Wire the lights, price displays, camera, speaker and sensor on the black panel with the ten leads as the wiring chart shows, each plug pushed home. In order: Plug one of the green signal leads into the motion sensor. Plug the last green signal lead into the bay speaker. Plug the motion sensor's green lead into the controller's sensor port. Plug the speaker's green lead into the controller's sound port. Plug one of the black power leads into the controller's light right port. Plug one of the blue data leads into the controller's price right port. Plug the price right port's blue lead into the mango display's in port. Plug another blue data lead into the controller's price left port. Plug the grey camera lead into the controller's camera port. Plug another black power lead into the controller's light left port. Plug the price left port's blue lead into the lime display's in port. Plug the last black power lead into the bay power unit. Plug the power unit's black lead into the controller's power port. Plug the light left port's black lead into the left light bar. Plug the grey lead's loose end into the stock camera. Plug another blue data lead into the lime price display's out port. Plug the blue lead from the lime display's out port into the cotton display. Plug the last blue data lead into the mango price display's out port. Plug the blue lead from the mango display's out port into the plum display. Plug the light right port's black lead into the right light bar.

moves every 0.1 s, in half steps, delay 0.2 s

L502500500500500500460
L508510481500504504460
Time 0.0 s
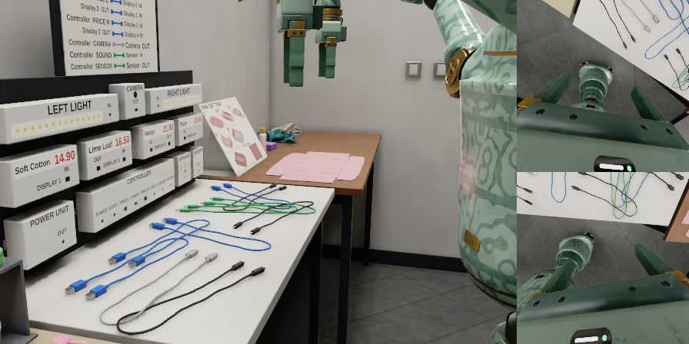C512 R541514574500600500498500600110e613462584 L512515463499600500498500600110e549472401

L517526451501512512460
L525540424500518516460
R502496496 L531546410502520518473
L533548409502520518500
L531548410502518518500
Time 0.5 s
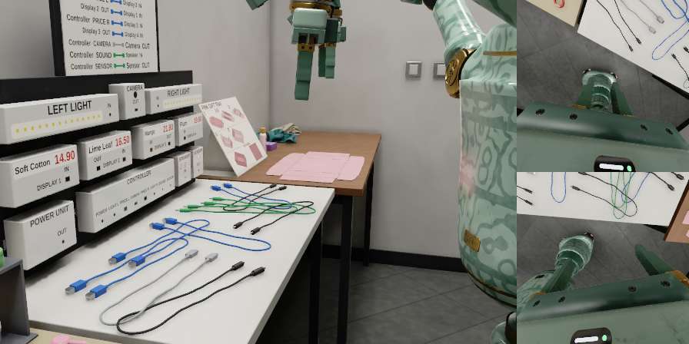C512 R541514574500600499498501600110e613462584 L516521451490600501507500600028e550475388

L531548410502518518500
L533550411502518516500e544564394
L533548411502518516500
L531548410503516514500
L531550410505516515500
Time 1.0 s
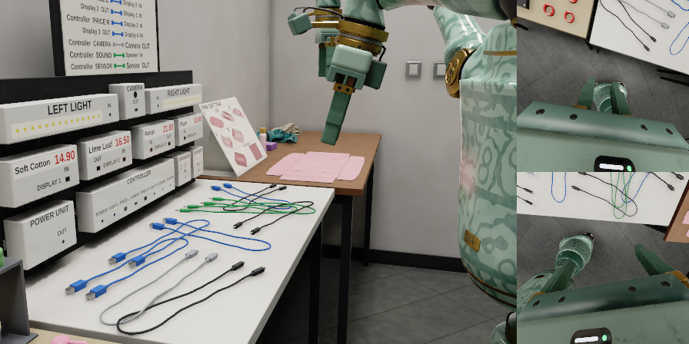C512 R541514574500600499498501600110e613462584 L523534428474596507525499597028e559488357

L530548412505516515500
L530548412505516513500
L530548412505514513500
L530548412505512513500
L532548413505512511500
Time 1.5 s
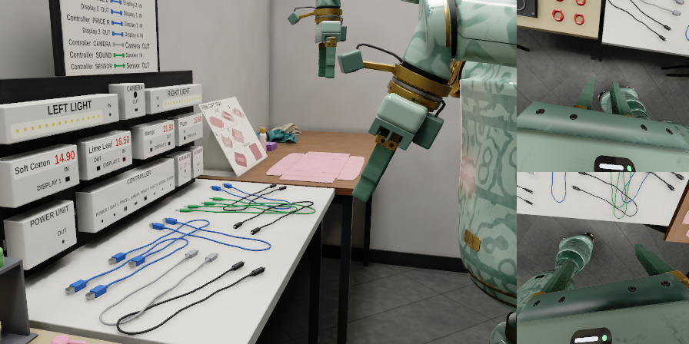C512 R541514574500600499498501600110e613462584 L531547403462591517539499592028e583506333

L530544416505510509500
L525540422503508508500
L523536432502506504500
L519530444
L512520463500500500500
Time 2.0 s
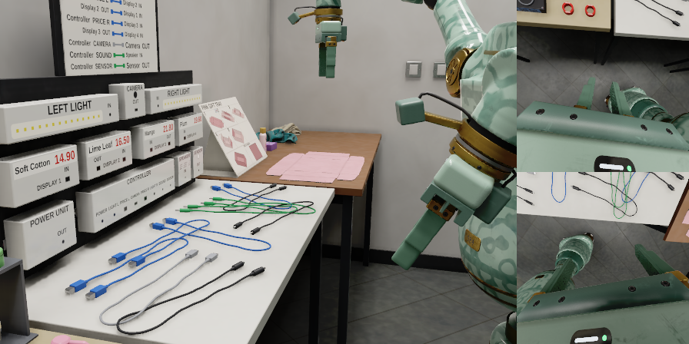C512 R541514574500600499498501600110e613462584 L539560379456587524548500588028e623511325

L505508484
hold
hold
hold
R502500500
R505504507500502502500
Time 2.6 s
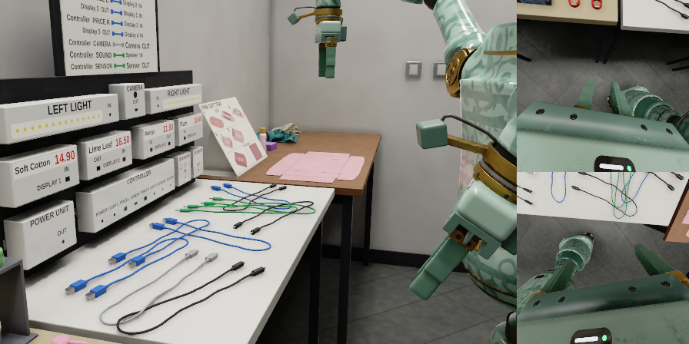C512 R541514574500600500498500600110e613462584 L541563374456587524548500588028e629511326

R508514517
R513524527500504504500e523518512
R517534534501504508500e533524515
R521544536501504510500e540534522
R523554534499502510500e542544526
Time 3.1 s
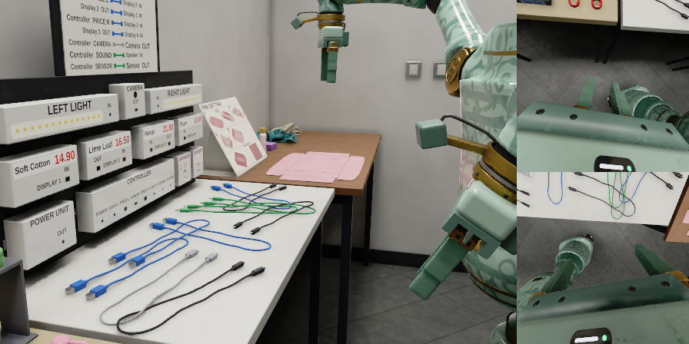C512 R543518578497600499501501600110e616465586 L541563375456587524548500588028e628511326

R521566530497500510500
R514576517497496512500
R506582503495492514500e531570529
R500584484495486516500e523576528
R489582467494482518500e514576525
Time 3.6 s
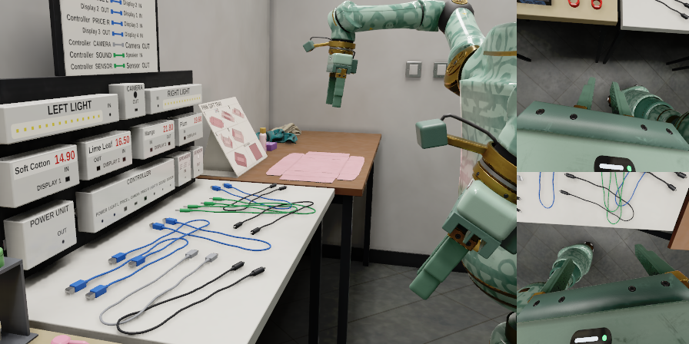C512 R548535586487599497501503600110e626477593 L541563375456587524548500588028e628511326

R481574450496476520500e504574522
R474566433496472522500e494572520
R473552423496470522500e485562515
R472542417496468522500e479556512
R474530417496468522500e473548507
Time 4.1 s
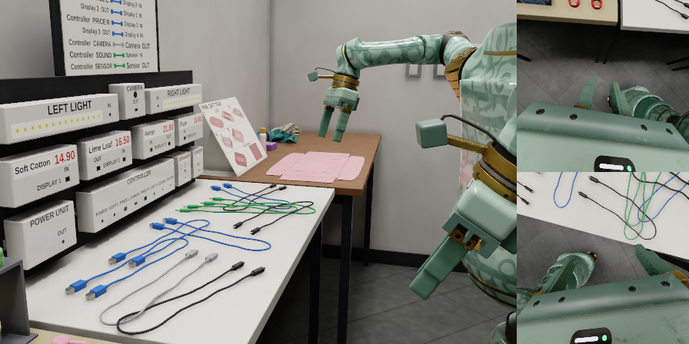C512 R544556575472595489480506598110e629497599 L541563374456587524548500588028e628511326

R477518422498470520500e477536508
R483510428498472518500e475530506
R488504441498478516500e482524504
R492502455499484512500e486516503 L500500500
R495502469499488508500
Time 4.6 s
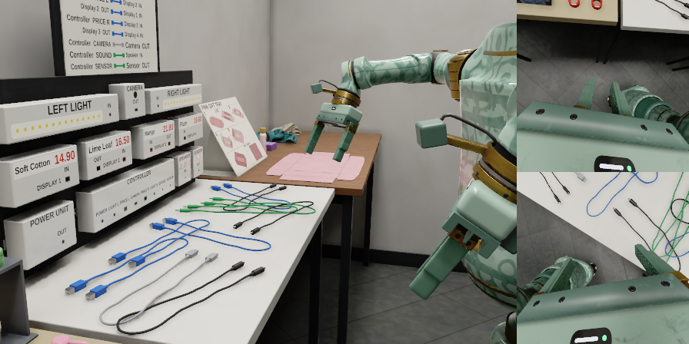C512 R537563555460589477454502589110e622509602 L541563374456587524548500588028e628511326

hold
R500498496
hold
hold
hold
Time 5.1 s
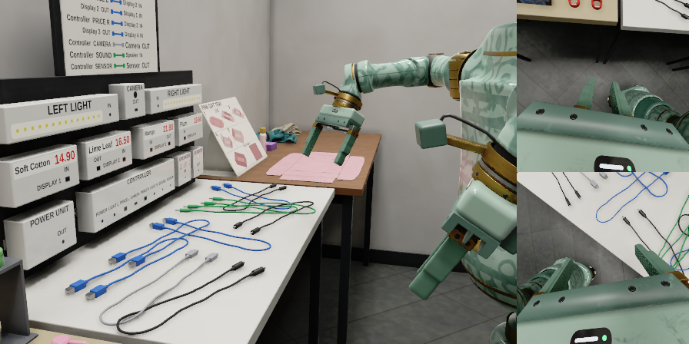C512 R536563549457587474448500585110e620511602 L541563374456587524548500588028e628511326

B501499500
B504494498
R500500502 B509488497
B513482495
B517477493
B521471492
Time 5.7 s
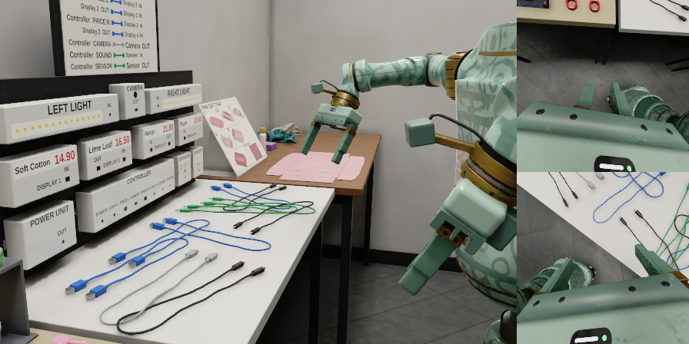C512 R534563553457587475449500586110e618511605 L538563378456587524548500587028e626511328

B525466491
B528462490
B531458489
B532455488
B533454487
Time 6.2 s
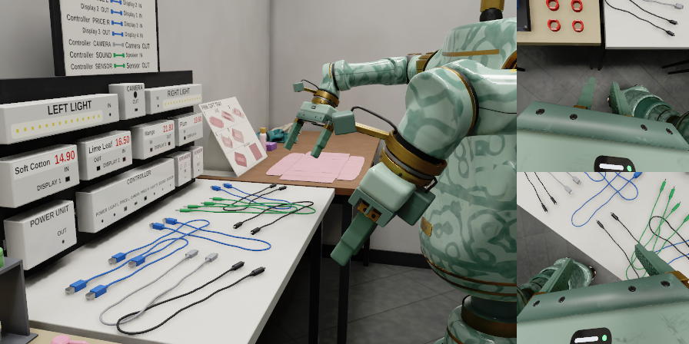C512 R523563576456587476452500588110e609511626 L520563401457587526552500586028e605511349

B534453487
B534453487
B534454488
B532456488
B530459489
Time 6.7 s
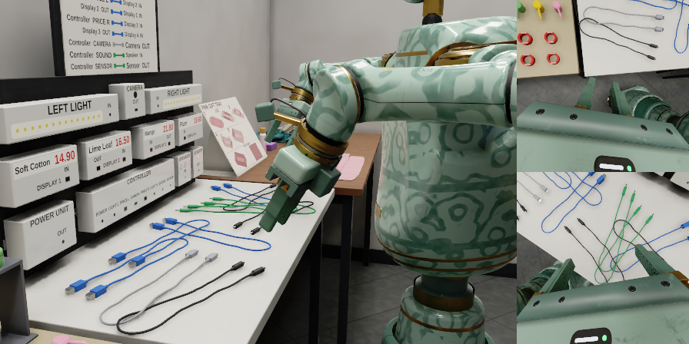C512 R511563603455587478456500590110e600511646 L500563429459587528555500583028e586511370

B528462490
B525466491
B522471492
B517477493
B512482495
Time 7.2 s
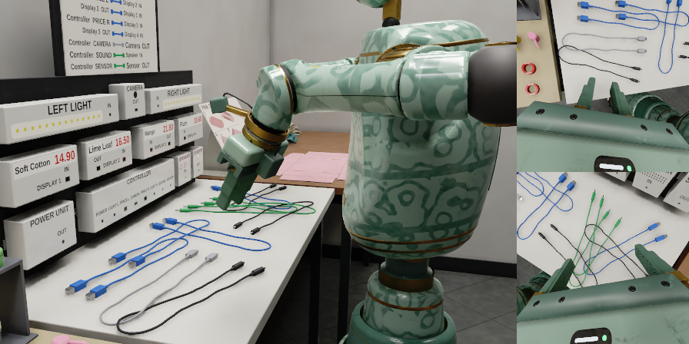C512 R501563628455587480459500591110e592511668 L484563454460587529558500581028e566511393

B508488497
B504495499
hold
hold
hold
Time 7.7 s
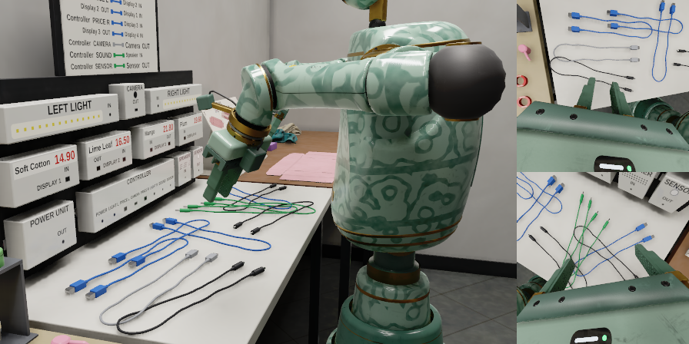C512 R498563637454587480460500592110e589511677 L479563463460587529560500580028e559511402

hold
hold
hold
R486512495500514500460
R471524491500526500460
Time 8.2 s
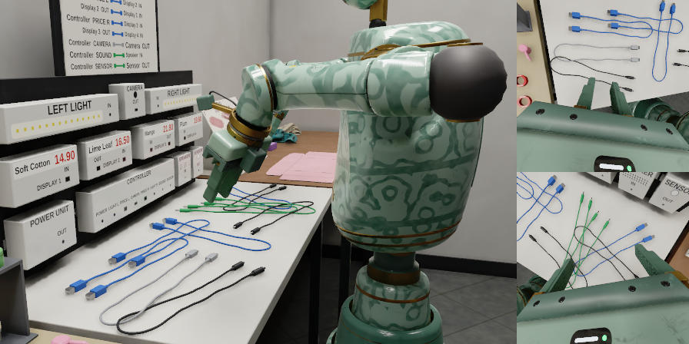C512 R499563636454587480460500592110e589511677 L479563462460587530559500580028e559511402

R459530486500534502460
R453532484500538502460
R452536481498538502467
R449540483498538502500
R449544483500540500500
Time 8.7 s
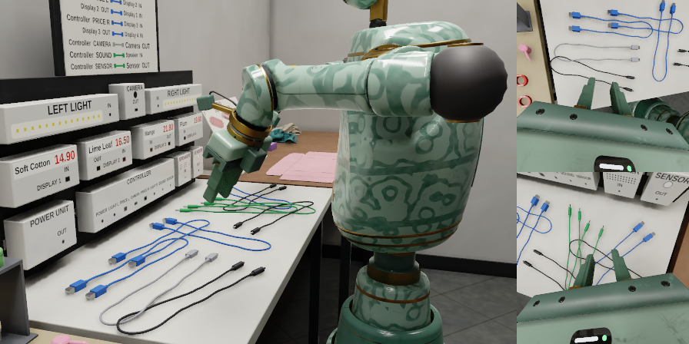C512 R489570633451587493486500599028e576513679 L479563462460587530559500580028e559511402

R447550483500540500500
R447558483500540500500
R449566483500538500500
R453576484500534502500e421540466
R461580486500528502500e435538466
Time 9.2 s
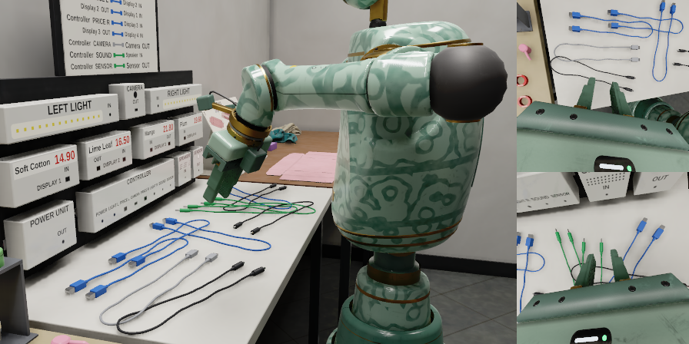C512 R475584629452587511522500598028e552521675 L479563462460587530559500580028e559511402

R475572492500516500500
R486560495
R496534500
hold
hold
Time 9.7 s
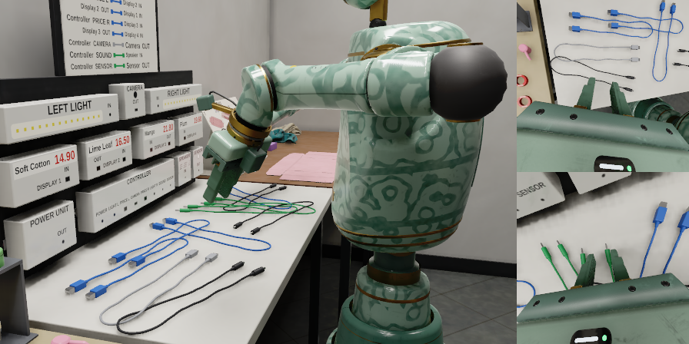C512 R468603626454587519538499592028e537531667 L479563462460587530560500580028e559511402

hold
R500500500
hold
R502500502
R506502505
R507504507500498502500
R507504507
R506504505
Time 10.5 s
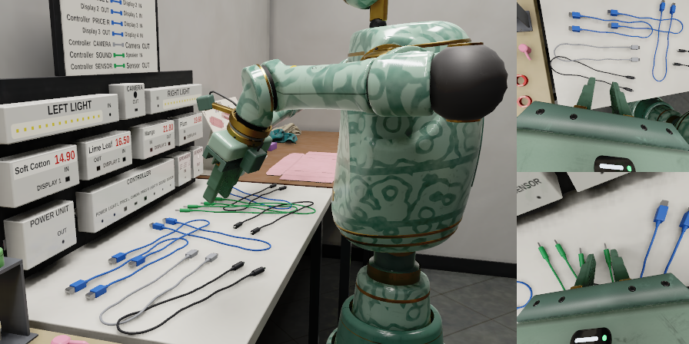C512 R468604627454587519538499593028e537532667 L479563462460587530559500580028e559511402

R504508502
R502510500
R500510500
R500510500498500500500
R500512500
